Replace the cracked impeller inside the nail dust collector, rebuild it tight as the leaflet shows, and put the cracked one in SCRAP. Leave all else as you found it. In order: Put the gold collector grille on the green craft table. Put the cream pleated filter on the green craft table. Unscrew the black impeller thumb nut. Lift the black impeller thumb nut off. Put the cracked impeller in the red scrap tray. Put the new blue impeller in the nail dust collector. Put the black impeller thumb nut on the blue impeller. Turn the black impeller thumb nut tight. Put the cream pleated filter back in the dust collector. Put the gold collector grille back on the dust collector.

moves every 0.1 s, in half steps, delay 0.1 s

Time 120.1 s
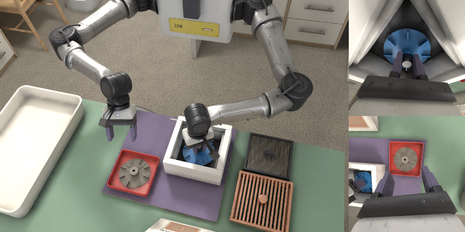C553 R440716388497587450400500506066e388684472 L502746394500600500402500479023e580702418

L500500500500610500500
L500500500500610500500
L500498500500610500500
L500498500500610500500
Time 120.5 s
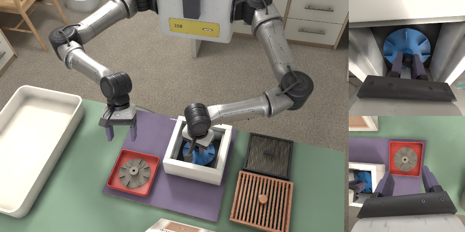C553 R440716388497587450400500506066e388684472 L502746394500600500419500559023e580701418

L500498500500608500500
L500498500500610500500
L500498500500610500500
L500498500500610500500
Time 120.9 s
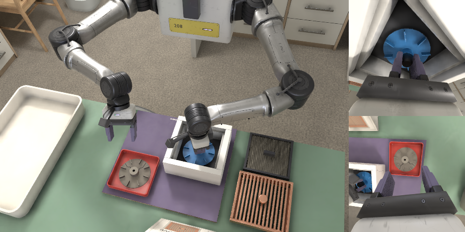C553 R440715388497587450400500506066e388684472 L502746394500600500490500599023e581699418

L500498500500608500500
L500498500500608500500
L500498500500610500500
L500498500500610500500
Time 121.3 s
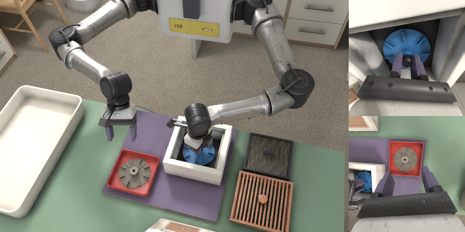C553 R440715388497587450400500506066e388684472 L502746394500600500566500575023e581698418

L500498500500610500500
L500498500500610500500e501484498
L500498500500610500500
L500498500500610500500
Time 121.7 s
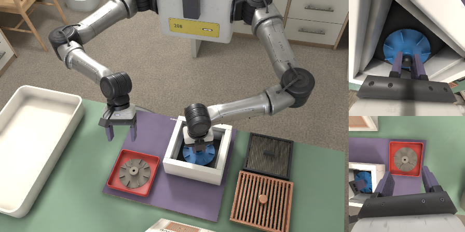C553 R440716388497587450400500506066e388684472 L502746394500600500600500500023e580696417

L500498500500610500500
L500498500500584500500
L500498500500540500500
hold
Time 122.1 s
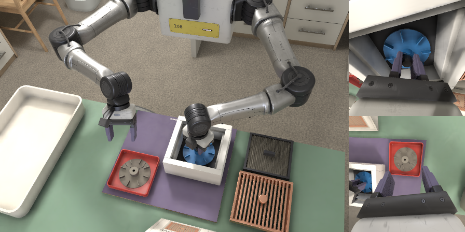C553 R440715388497587450400500506066e388684472 L502746394500600500572500431023e580695417

hold
L500498500500500500510
hold
hold
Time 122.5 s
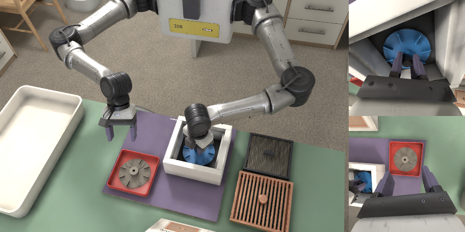C553 R440715388497587450400500506066e388684472 L502746394500600500569500428023e580695417

hold
L500500500500492500500
L500500500500452500500
L500502500500412500500
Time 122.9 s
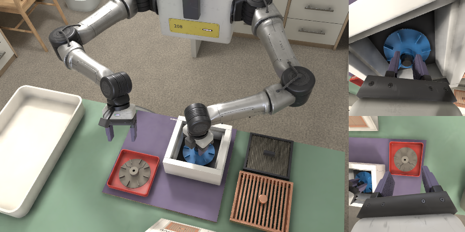C553 R440716388497587450400500506066e388684472 L502745394500600500571500429033e580695417

L500502500500394500500
L500500500500390500500
L500498500500390500500
L500500500500390500500
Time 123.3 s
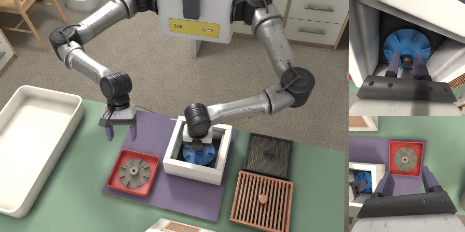C553 R440716388497587450400500506066e388684472 L502746394500600500600500496033e580696417

L500500500500392500500
L500500500500392500500
L500500500500390500500
L500500500500390500500e500498500
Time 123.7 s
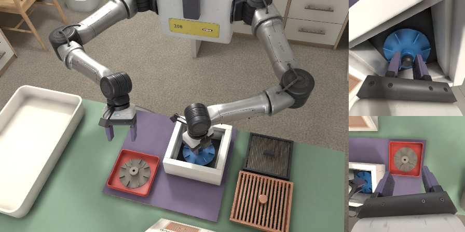C553 R440716388497587450400500506066e388684472 L502746394500600500570500571033e580698418

L500500500500390500500
L500500500500390500500
L499502502500390500500
L499500502500390500500
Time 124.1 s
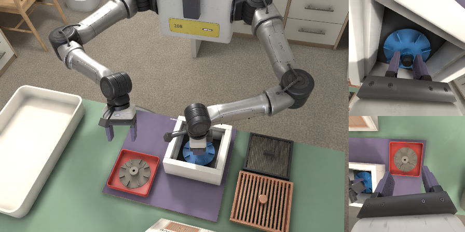C553 R440716388497587450400500506066e388684472 L502746394500600500494500600033e580698418

L500500500500392500500
L501500498500390500500
L500500500500390500500
L500500500500392500500
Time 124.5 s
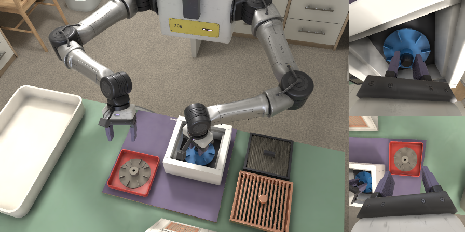C553 R440716388497587450400500506066e388684472 L502746394500600500421500562033e580700418

L500500500500390500500
L500500500500390500500
L500500500500390500500
L500500500500390500500
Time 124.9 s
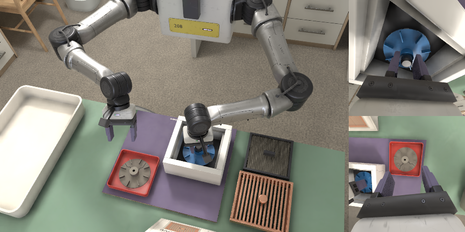C553 R440716388497587450400500506066e388684472 L502746394500600500401500483033e580703418

L500500500500392500500e500502500
L500500500500390500500
L500500500500390500500
L500500500500398500500
